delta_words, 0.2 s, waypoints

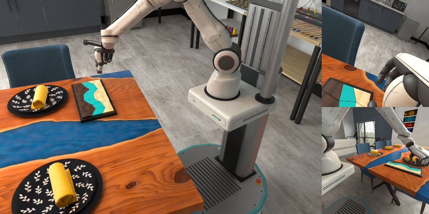R -360 690 1362, -24 97 -3, -26 -4 96, 30, tips 23 31 156, 23 102 157, 9 62 105, -14 57 94, -31 56 85. Base. Camera 798, 0 57 82, 100 0 0

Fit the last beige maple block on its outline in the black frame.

R right 90 up 20 near 30 tipright 5 close 1i500500501m500500500r500500499l500500500 B500501500
